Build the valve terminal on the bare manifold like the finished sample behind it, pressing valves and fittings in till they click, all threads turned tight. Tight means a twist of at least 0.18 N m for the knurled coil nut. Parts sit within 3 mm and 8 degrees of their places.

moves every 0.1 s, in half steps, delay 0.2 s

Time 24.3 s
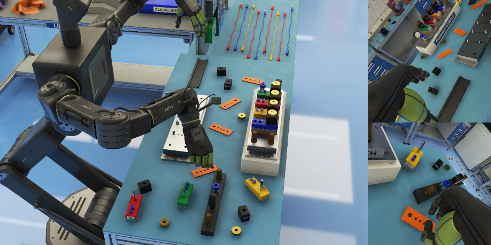C538 R499774537500600500537500407001t518534605i519557606m506543574r490540566l478539559e437710506 L490730688500600500427500568096t515512623i521394624m504394625r487393622l472396602e431728747

R496526498t500498502i498507504m500500501r500500501l500500501
R496508498500498500500
R498498499t500498502
hold
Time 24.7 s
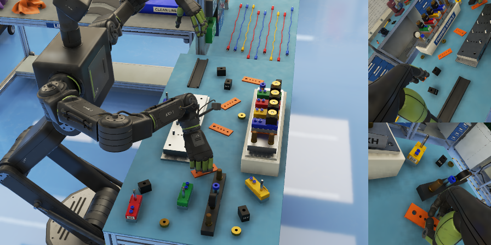C538 R499779537500600500538500407000t518536605i519557607m506543574r490540566l479539560e438713506 L490730688500600500427500568096t515512623i521394624m504394625r487393622l472396602e431728747

R498498499
R496502498
R494506499
R492508498e501494503
R494508499e503496504
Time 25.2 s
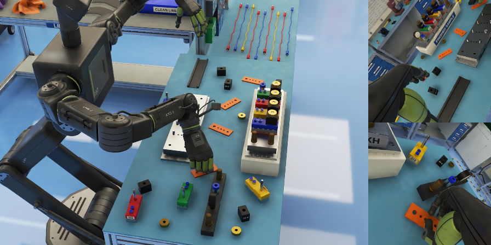C538 R499779537500600500538500407001t518535606i518559608m506543574r490540566l479539560e438713506 L490730688500600500427500568096t515512623i521394624m504394625r487393622l472396602e431728747

R494508499
R496510500
R498510499
R498498499
